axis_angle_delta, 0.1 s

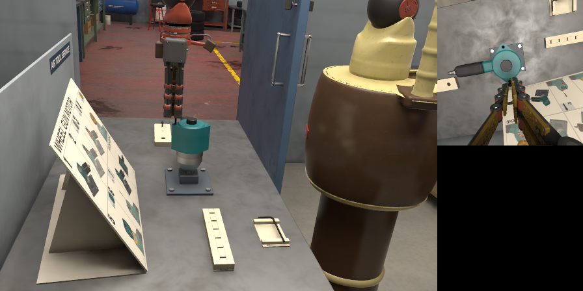R 567 239 207, 1 0 -100, -13 99 0, 6. Base. Camera 364 1201 527, 8 -92 -39, -99 -12 8

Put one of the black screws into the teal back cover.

position: 0.0 -0.1 -0.6; gripper: 0.0
base: 0.0 0.0 0.0
